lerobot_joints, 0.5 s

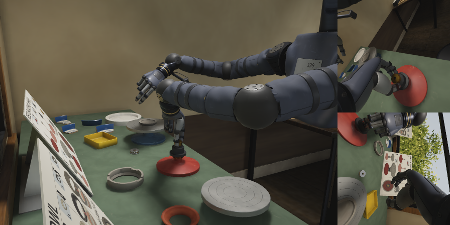R joints 52 68 -45 99 89 -45 -66, 620 -338 209, 65 -13 -75, 28 96 7, 44, tips 15 17 124, 24 76 125, 6 76 125, -10 41 65, -22 39 59. L joints 77 9 -85 73 104 -64 -51, 500 -107 99, 0 0 -100, 31 95 1, 27, tips 15 -24 125, 24 -67 126, 6 -65 125, -10 -40 66, -22 -39 59. Torso joints 676. Base. Camera 644 800 434, -12 -96 -24, -99 12 0
{"right_j1.pos": 52.4, "right_j2.pos": 67.6, "right_j3.pos": -45.4, "right_j4.pos": 98.9, "right_j5.pos": 89.1, "right_j6.pos": -45.4, "right_j7.pos": -66.0, "right_grip.pos": 45, "right_thumb_x.pos": 14.8, "right_thumb_y.pos": 17.3, "right_thumb_z.pos": 124.2, "right_index_x.pos": 24.3, "right_index_y.pos": 75.9, "right_index_z.pos": 124.9, "right_middle_x.pos": 6.4, "right_middle_y.pos": 75.9, "right_middle_z.pos": 125.4, "right_ring_x.pos": -10.0, "right_ring_y.pos": 40.6, "right_ring_z.pos": 65.4, "right_little_x.pos": -21.7, "right_little_y.pos": 39.4, "right_little_z.pos": 59.4, "left_j1.pos": 77.0, "left_j2.pos": 9.0, "left_j3.pos": -84.9, "left_j4.pos": 73.2, "left_j5.pos": 104.4, "left_j6.pos": -63.7, "left_j7.pos": -50.8, "left_grip.pos": 28, "left_thumb_x.pos": 14.7, "left_thumb_y.pos": -24.4, "left_thumb_z.pos": 124.8, "left_index_x.pos": 23.8, "left_index_y.pos": -66.7, "left_index_z.pos": 126.0, "left_middle_x.pos": 6.3, "left_middle_y.pos": -65.2, "left_middle_z.pos": 125.4, "left_ring_x.pos": -10.0, "left_ring_y.pos": -39.9, "left_ring_z.pos": 66.1, "left_little_x.pos": -21.6, "left_little_y.pos": -38.9, "left_little_z.pos": 59.2, "t1.pos": 676.1, "forward.pos": 0.0, "left.pos": 0.0, "turn_left.pos": 0.0}

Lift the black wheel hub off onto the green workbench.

{"right_j1.pos": 52.4, "right_j2.pos": 67.5, "right_j3.pos": -45.4, "right_j4.pos": 98.8, "right_j5.pos": 89.0, "right_j6.pos": -45.5, "right_j7.pos": -65.9, "right_grip.pos": 45, "right_thumb_x.pos": 14.8, "right_thumb_y.pos": 17.8, "right_thumb_z.pos": 123.7, "right_index_x.pos": 24.3, "right_index_y.pos": 76.6, "right_index_z.pos": 124.9, "right_middle_x.pos": 6.4, "right_middle_y.pos": 75.8, "right_middle_z.pos": 125.4, "right_ring_x.pos": -10.0, "right_ring_y.pos": 40.6, "right_ring_z.pos": 65.2, "right_little_x.pos": -21.4, "right_little_y.pos": 39.4, "right_little_z.pos": 58.7, "left_j1.pos": 78.5, "left_j2.pos": 15.3, "left_j3.pos": -89.8, "left_j4.pos": 92.9, "left_j5.pos": 70.2, "left_j6.pos": -52.0, "left_j7.pos": 13.6, "left_grip.pos": 8, "left_thumb_x.pos": 16.3, "left_thumb_y.pos": -44.0, "left_thumb_z.pos": 119.2, "left_index_x.pos": 23.0, "left_index_y.pos": -55.6, "left_index_z.pos": 122.5, "left_middle_x.pos": 5.4, "left_middle_y.pos": -56.4, "left_middle_z.pos": 121.1, "left_ring_x.pos": -10.0, "left_ring_y.pos": -39.9, "left_ring_z.pos": 63.1, "left_little_x.pos": -20.6, "left_little_y.pos": -38.9, "left_little_z.pos": 56.2, "t1.pos": 675.8, "forward.pos": 0.0, "left.pos": 0.0, "turn_left.pos": 0.0}
